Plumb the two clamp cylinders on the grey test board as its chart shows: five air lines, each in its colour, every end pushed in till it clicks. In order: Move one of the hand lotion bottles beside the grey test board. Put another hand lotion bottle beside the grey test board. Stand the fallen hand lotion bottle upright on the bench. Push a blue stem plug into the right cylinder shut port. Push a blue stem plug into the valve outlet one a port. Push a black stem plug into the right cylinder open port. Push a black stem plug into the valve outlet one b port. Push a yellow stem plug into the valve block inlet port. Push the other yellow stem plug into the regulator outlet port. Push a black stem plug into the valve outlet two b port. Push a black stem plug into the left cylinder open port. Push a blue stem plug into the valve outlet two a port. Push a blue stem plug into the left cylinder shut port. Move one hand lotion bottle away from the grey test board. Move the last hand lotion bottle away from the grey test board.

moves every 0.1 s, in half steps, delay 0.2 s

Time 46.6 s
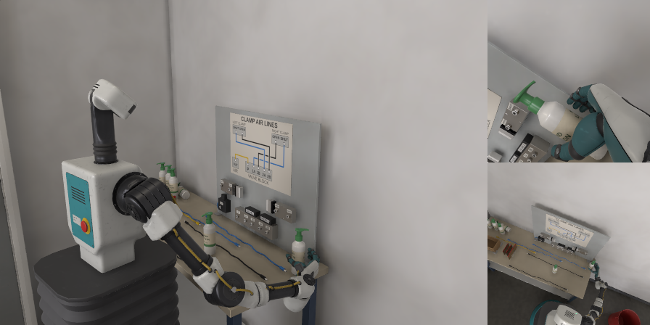C515 R551680588470486594595494530076t515501624i521592625m504592626r488592622l472594608e482657495

R512464453
R508474469
R501486488
hold
hold
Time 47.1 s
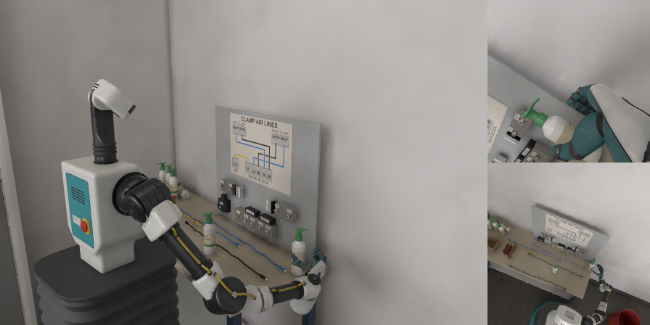C515 R554674578470486594595494530076t515501624i521592625m504592626r488592622l472594608e483655485

hold
R479488492498494496500
R458480479495486490500
R436474471493478487500
R417472468493474485500
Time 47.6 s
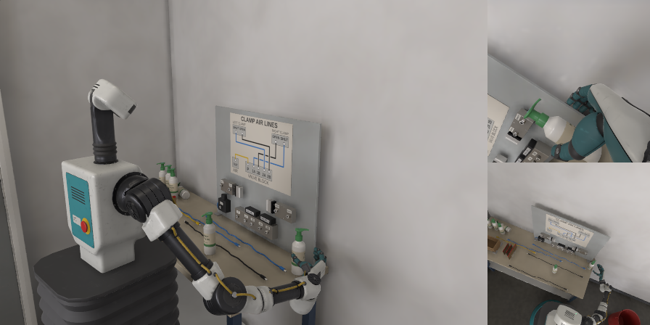C515 R552673577467488594594493532076t515501624i521592625m504592626r488592622l472594608e482654481

R403470469493468487500
R395470470493466489500
R393468470493464492500
R391470470494462494500
R389470471494460494500
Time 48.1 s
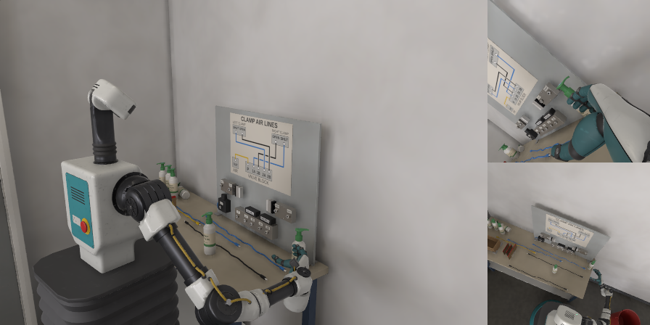C515 R529667568444498583582486555076t515501624i521592625m504592626r488592622l472594608e479649463

R392470472497460492500
R394472474499462488500
R396476476501462486500
R410482479501468488500
R430486481501474490500
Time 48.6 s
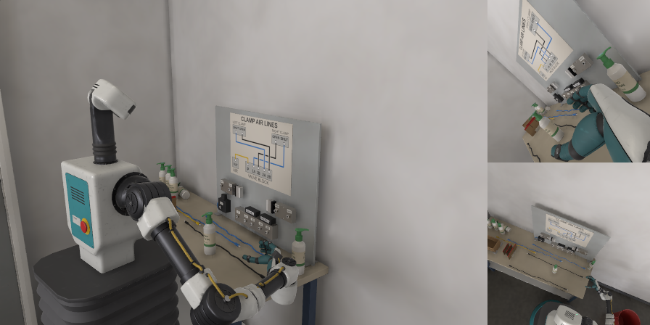C515 R501660560421506561559483579076t515501624i521592625m504592626r488592622l472594608e479640451

R459490489502484494500
hold
hold
hold
hold
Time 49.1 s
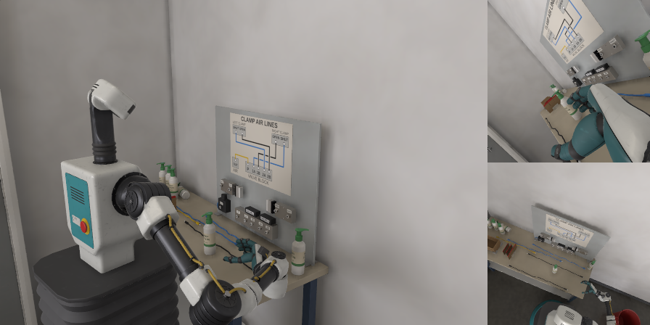C515 R488658556413510548545479587076t515501624i521592625m504592626r488592622l472594608e479637448

hold
R500500504
hold
hold
hold
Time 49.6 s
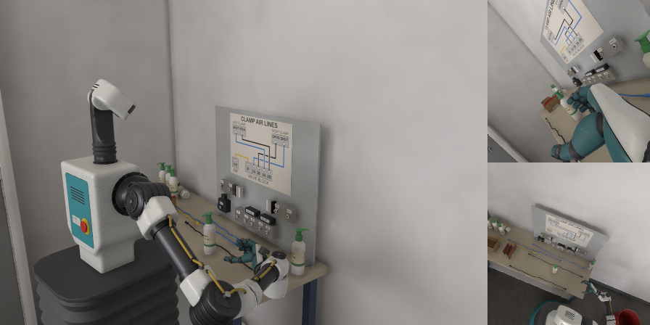C515 R489658556413510548545479587076t515501624i521592625m504592626r488592622l472594608e479638449

B499502501
B496507502
B491515505
B486523508
R490494503 B482530511
B478537513
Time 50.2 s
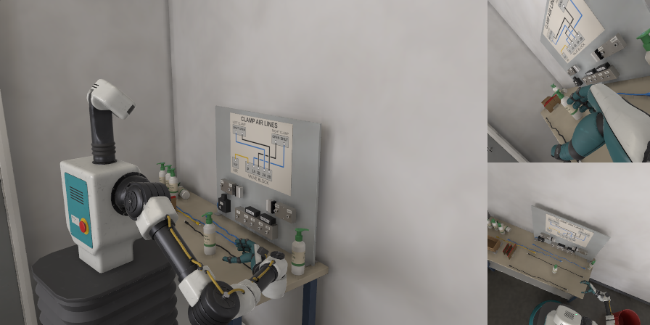C515 R485659558412510547544479587076t515501624i521592625m504592626r488592622l472594608e473638451

B475542515
B473546516
B470549517
B469551518
B469551518
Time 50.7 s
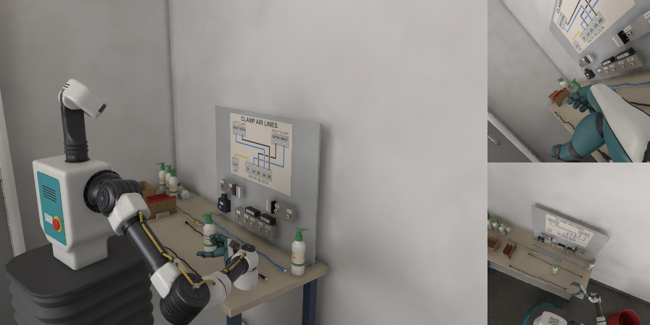C515 R458658568410510542540479589076t515501624i521592625m504592626r488592622l472594608e452638461

B470550518
B472547517
B474543515
B477539514
B480533512
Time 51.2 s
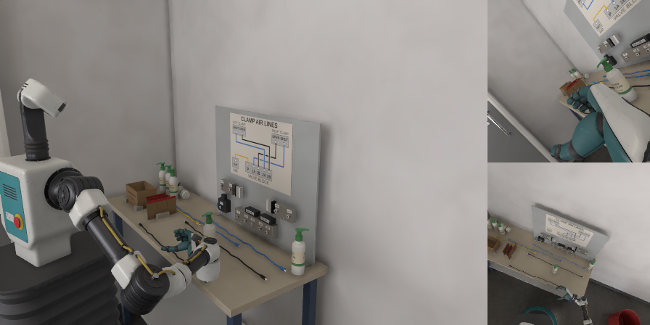C515 R426658578407510536534479592076t515501624i521592625m504592626r488592622l472594608e427638471

B484526509
B489518506
B494511504
hold
hold
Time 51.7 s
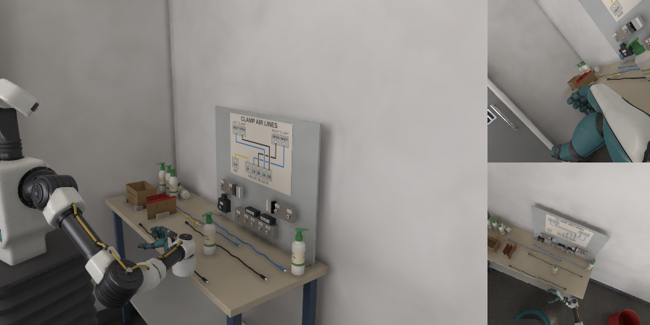C515 R408658582406510533531479593076t515501624i521592625m504592626r488592622l472594608e415638475

hold
hold
hold
R503506514496508498500
R516516527492518497500
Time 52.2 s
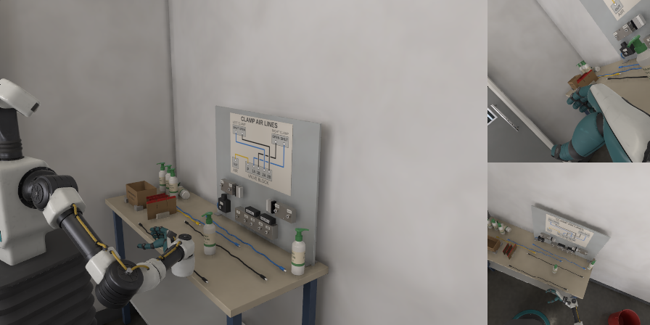C515 R408658582406510533530479593076t515501624i521592625m504592626r488592622l472594608e415638475

R533526540486526495500
R546532545482530495500
R560530547476530496500
R570526549474530496500
R578516548474532496500
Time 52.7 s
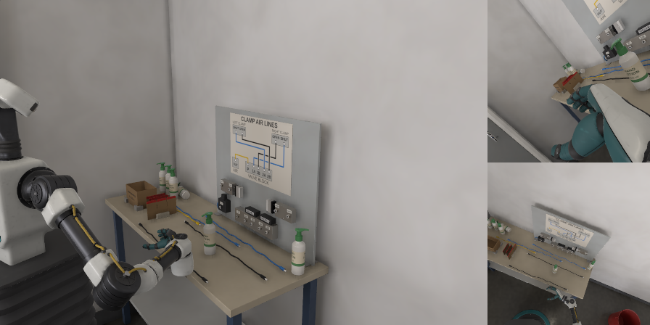C515 R416665590414517548546488588076t515501624i521592625m504592626r488592622l472594608e413642477

R584510546474534496500
R585502541476534496500
R582500542477534494500
R573500540479536492500
R563500537481536491500
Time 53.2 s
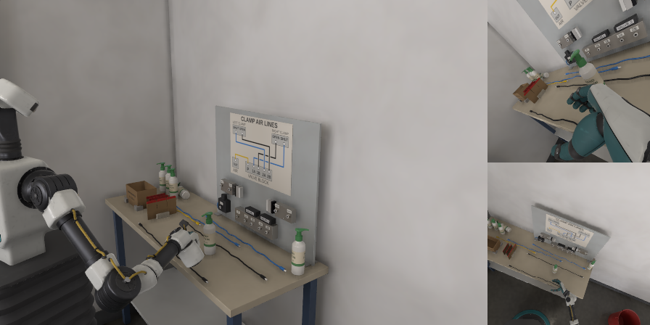C515 R437669602430532564568504573076t515501624i521592625m504592626r488592622l472594608e410650486

R555500534483538489500
R547498530485538487500
R540498527485538487500
R534496523487538489500
R530496522489540489500
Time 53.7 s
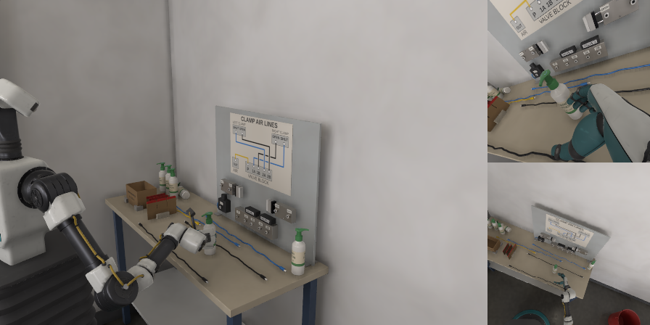C515 R453670611455547576588507548076t515501624i521592625m504592626r488592622l472594608e402660500

R526496520489538489500
R522500522491534491500
R516506523495530492500
R506514526498522496500
R498520526498512498500
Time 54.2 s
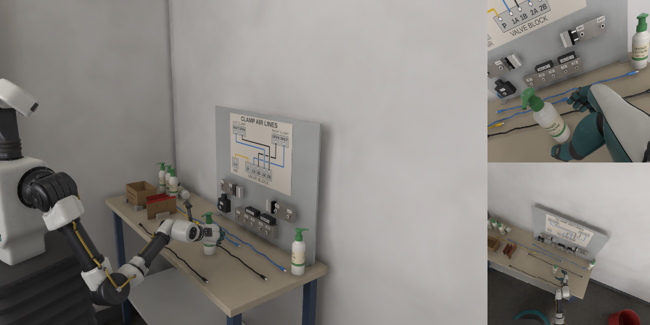C515 R461670616484556581598502518076t515501624i521592625m504592626r488592622l472594608e391668517

R495514518
R496506506498502498500
hold
hold
hold
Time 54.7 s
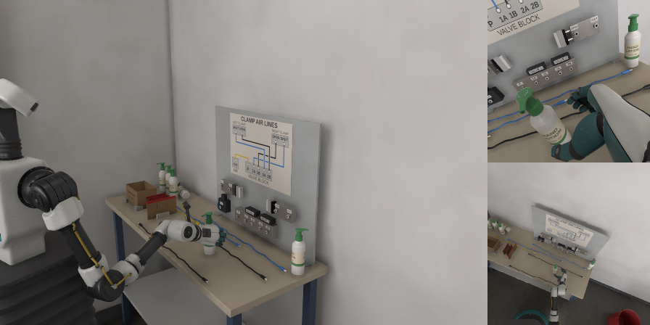C515 R462674621492558581599500510076t515501624i521592625m504592626r488592622l472594608e387669523

hold
R498496500
R498496498
hold
R498496498
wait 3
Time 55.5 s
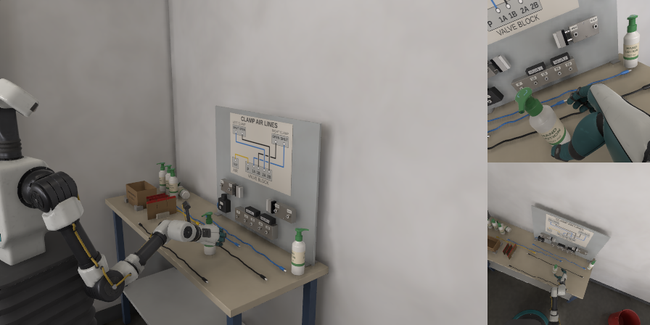C515 R462674620492558581600500510076t515501624i521592625m504592626r488592622l472594608e387669523

R496506520
R495516541502500500500
R494520553
R494518551
R495512541
R494506529
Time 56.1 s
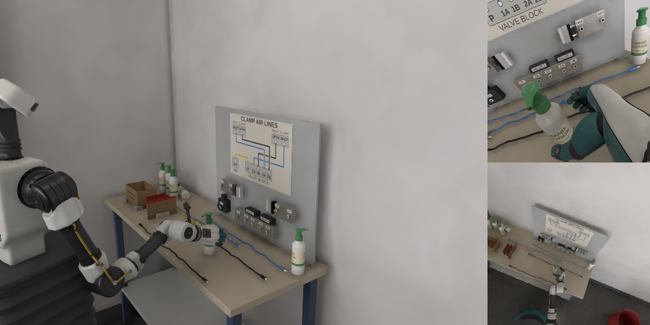C515 R461678629492557582599500510076t515501624i521592625m504592626r488592622l472594608e384668532

hold
R496498504
hold
Rt500505500i500493500m500496499r500496500l500496501
hold
Rt500505500i500493500m500495500r500496500l500494501
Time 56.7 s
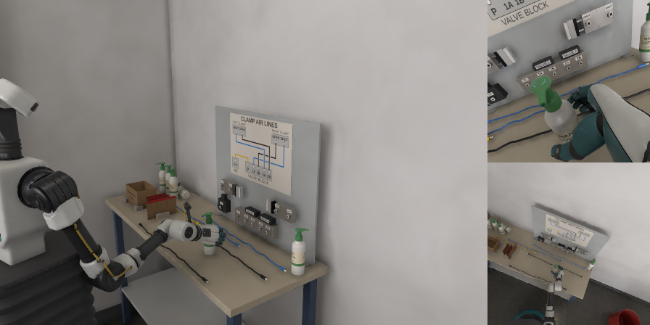C515 R461679633492557582599500510073t515502624i521590625m504591625r488591622l472592608e383667536

Rt500505500i500494500m500495500r500496500l500493501
Ri500494500m500495500r500496500l500493500
Rt500504500i500494500m500495500r500496500l500495500
Rt500504500i500495500m500495500r500495500l500495500
Rt500504500i500495500m500495500r500495500l500494500
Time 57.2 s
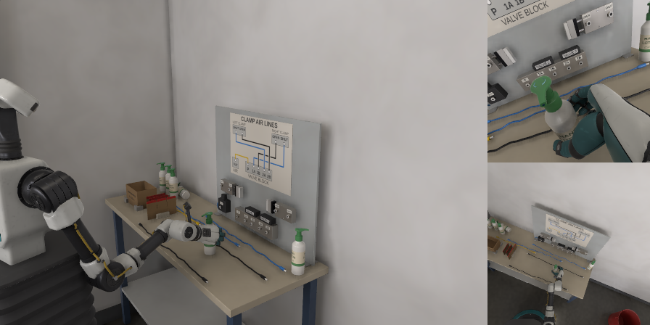C515 R461679633492557582599500510056t515510624i521579625m504583625r488584622l473582609e383667536

Rt500504500i500495500m500495500r499495500
Rt500504500i500501500m500495500r499495500l500495500
Rt500504500m500495500r500494500l500495500
Rt500499500m500495500r500494500l500495500
Rt501510499i500494500m500497500l499500500
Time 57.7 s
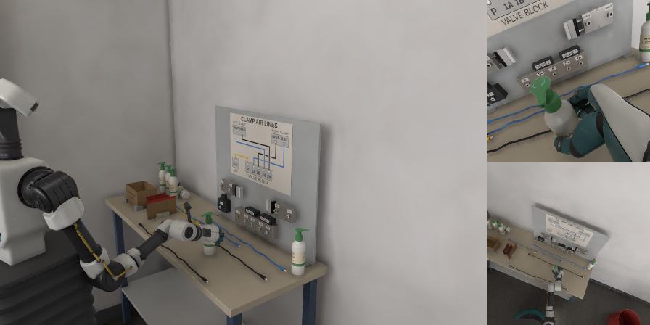C515 R461679633492557582599500510047t515514624i521578625m504576625r487576622l473573609e383667536

Rt502523495i499487498m500495498l500502500
Rt503533492i499483497m500493498l500502500
Rt502531492m500492497
Rt502531492i500481496m501489497r501494499l500498500
hold
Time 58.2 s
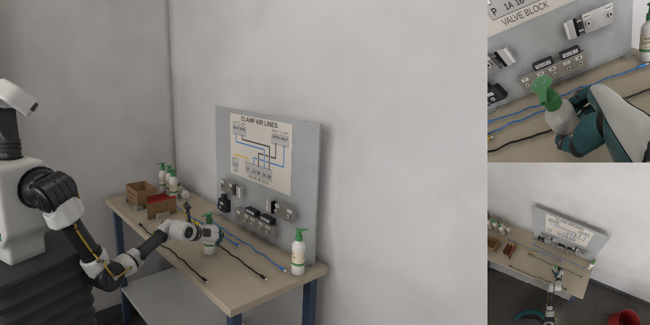C515 R461679633492557582599500510043t515518624i521576625m504576625r487572622l473573609e383668536

R498490500
R498482500
R498466500
R498452500
R498454498
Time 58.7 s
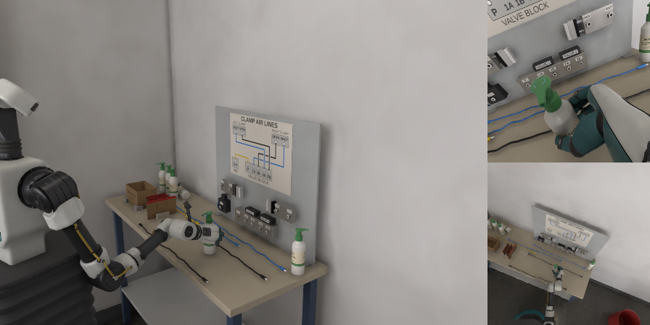C515 R461677633492557582599500510043t515517624i522575625m504575625r488570622l473572609e384667536

hold
hold
hold
hold
R509482491496504500500
R524474478492508499500
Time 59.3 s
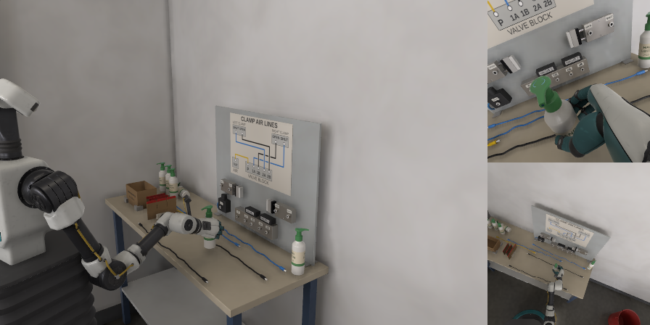C515 R461672633492557582599500510043t515517624i522575625m504575625r488570622l473572609e385667537

R545478462488512499500
R558496449484516501500
R571504438482520501500
R575506434482522501500
R577504430486524501500
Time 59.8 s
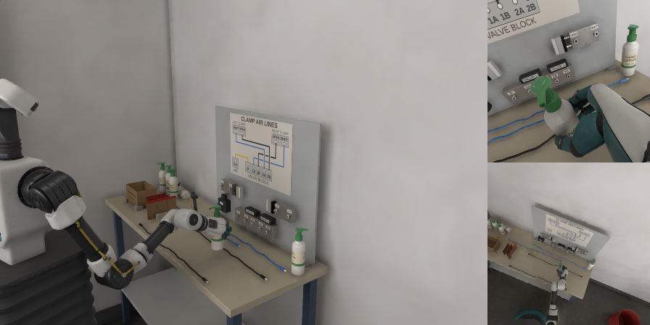C515 R474670623500566575600501498043t515517624i522575625m504575625r488570622l473572609e393664533

R577500430490526503500
R577500430494528506500
R579498430501530510500
R581498431505530508500
R581494433508532503500
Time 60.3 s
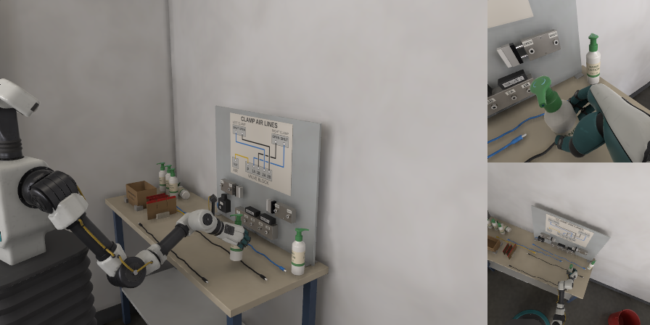C515 R495672605513571569597506476043t515517624i522575625m504575625r488570622l473572609e405659526

R581492435508534497500
R581488433506534494500
R579486434505532490500
R577486434505532486500
R567496437503528484500
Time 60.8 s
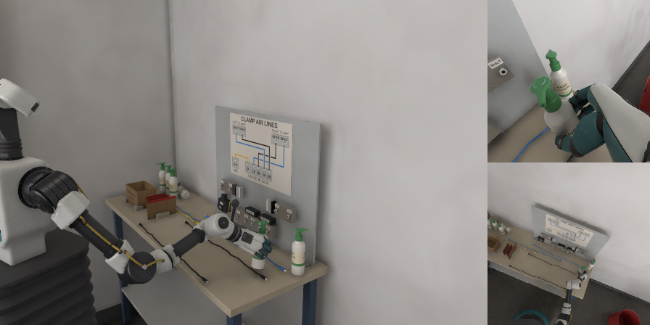C515 R520671587536566566585506448043t515517624i522575625m504575625r488570622l473572609e414653523

R560504443503524486500t503532491r500496499
R533526463501514490500
R509538487
R496536500
R494518502
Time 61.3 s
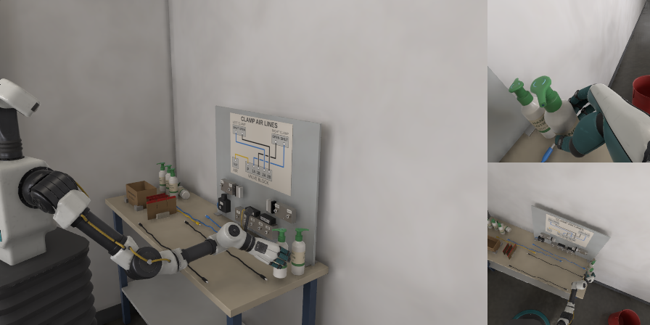C515 R531676577550561561577500437043t515517624i522575625m504575625r487570622l473572609e417651523

R496504500
hold
hold
hold
hold
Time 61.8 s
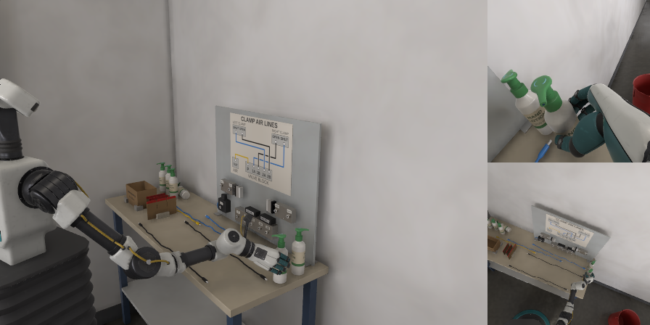C515 R531679577550561561577499437043t516517624i522575625m504575625r487570622l473572609e416651524

Rt501517497i499491498m500495499r500498500
Rt499500500i500499500m500499500r500501500
Rt500498500i500502500m500502500r500502500l500502500
Rt500496500i500504500m500504500r500504500l500505500
Rt500491500i500510500m500511500r500513500l500515500
Rt500485500i500516500m500516500r500520500l500519499
Rt500489500i500511500m500511500r500515500l500514498
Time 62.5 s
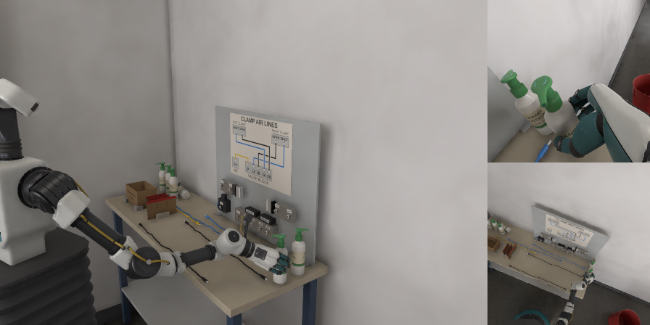C515 R531679577550561561577499437051t516513625i521579625m504579625r487573622l473576609e416651525

Rt500495500r500509499
Rt499500500l500501499
Rt500501500
hold
hold
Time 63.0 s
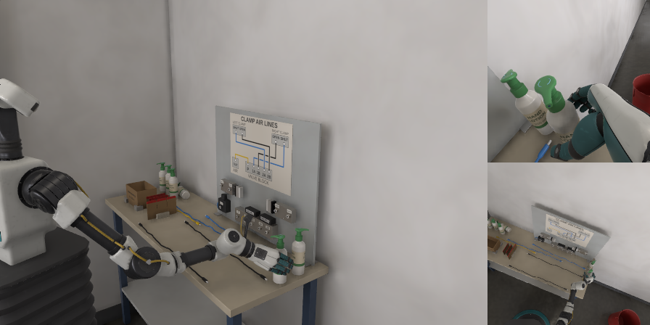C515 R531679577550561561577499437075t515501625i522592625m504592625r487593621l473590609e416651525

R494494494
R485490485500500502500
R476480472
R467468460
R462460455
R460452455
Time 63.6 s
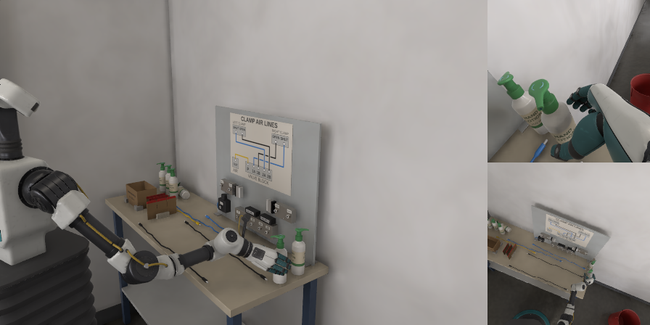C515 R527676572550562561577500437075t515501625i522592625m504592625r487593621l473590609e415653516

R467458464
R481476483
hold
hold
hold
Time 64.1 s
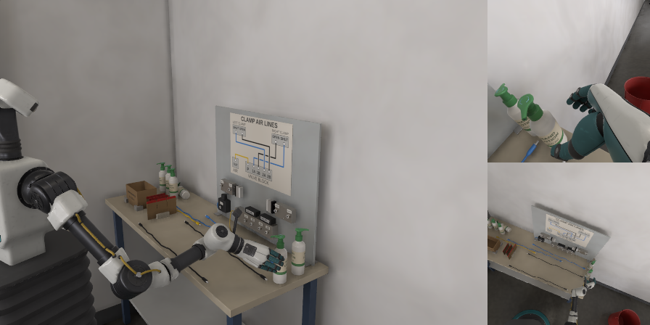C515 R521669565550562561577500437075t515501625i522592625m504592625r487593621l473590609e415652502

hold
Rt500499500i499502500m500495499r500498500
Rt500495500i497507500m500477491r500483497l500498501
Rt500490499i495511499m501457470r501457480l503469498
Rt500489498i495511498m502461456r502454460l506449478
Rt500492498m502479465r502470451l505459456
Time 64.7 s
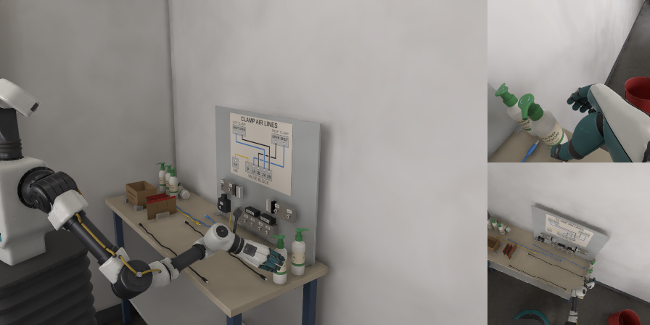C515 R521669565550562561577500437073t515498625i519597626m504574619r487580619l473587610e415652503

Rr502490467l501484456
Rt500498500m500499493r501499486l500499476
Rm500500495l501501494
Rl501500498
hold
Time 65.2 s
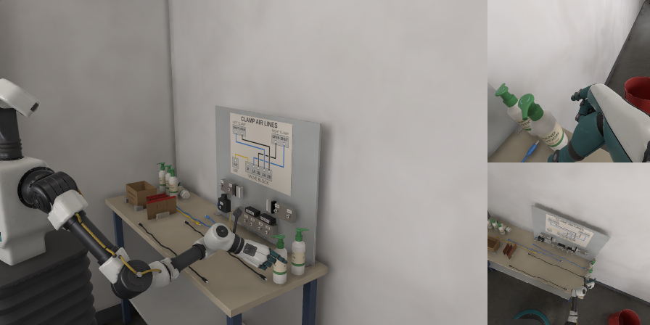C515 R521669565550562561577500437072t515487623i515606624m506543576r490540567l478538562e415652503

Rt500505502i500490502l500501498
R492500503498494500500t500512502i500483500
R485504507494488502500i500484497
R477508512488482505500t500511499i500487489
R471512514486476505500t500509494i501488484
